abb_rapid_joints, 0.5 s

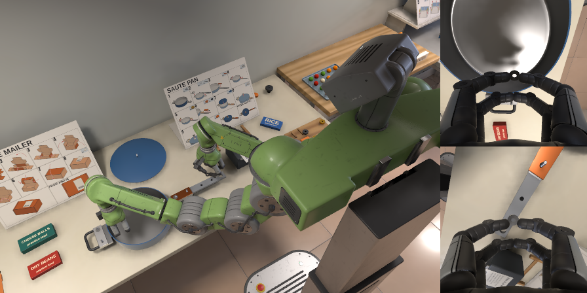R joints -45 42 4 61 128 137 141, 477 201 919, 0 0 -100, 85 53 0, 11, tips 18 -13 131, 18 13 131, -18 6 130, -18 -6 130. L joints 49 26 25 58 127 140 79, 426 599 914, 0 0 -100, -100 -3 0, 11, tips 18 14 131, 18 -13 131, -18 -6 130, -18 6 130. Torso joints 747. Base. Camera -267 515 2041, 57 -28 -77, -48 -88 -3
T_ROB_R: MoveAbsJ [-45.2,41.9,3.8,61.4,128.4,136.7,141.4], vmax, fine, tool0;
T_ROB_R: g_MoveTo 10.7;
T_ROB_R: Set_thumb [18.4,-13.3,130.5];
T_ROB_R: Set_index [18.4,13.4,131.1];
T_ROB_R: Set_middle [-18.4,5.9,130.2];
T_ROB_R: Set_ring [-18.4,-6.0,129.9];
T_ROB_L: MoveAbsJ [49.4,25.9,24.7,58.2,126.6,139.6,78.9], vmax, fine, tool0;
T_ROB_L: g_MoveTo 10.6;
T_ROB_L: Set_thumb [18.0,14.0,130.8];
T_ROB_L: Set_index [18.4,-12.6,131.1];
T_ROB_L: Set_middle [-18.4,-6.3,129.6];
T_ROB_L: Set_ring [-18.4,6.3,129.7];
Set_torso [746.7];
Set_base [0.0,0.0,0.0];

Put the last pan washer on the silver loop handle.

T_ROB_R: MoveAbsJ [-45.1,41.9,3.9,61.4,128.4,136.8,141.2], vmax, fine, tool0;
T_ROB_R: g_MoveTo 0.0;
T_ROB_R: Set_thumb [18.4,-9.3,128.1];
T_ROB_R: Set_index [18.4,6.6,127.8];
T_ROB_R: Set_middle [-18.4,1.1,127.7];
T_ROB_R: Set_ring [-18.4,-1.3,127.6];
T_ROB_L: MoveAbsJ [49.4,25.9,24.7,58.2,126.5,139.6,78.9], vmax, fine, tool0;
T_ROB_L: g_MoveTo 0.0;
T_ROB_L: Set_thumb [18.1,10.4,128.8];
T_ROB_L: Set_index [18.4,-6.9,127.8];
T_ROB_L: Set_middle [-18.4,-3.7,127.4];
T_ROB_L: Set_ring [-18.4,3.6,127.5];
Set_base [-0.8,70.0,-0.1];
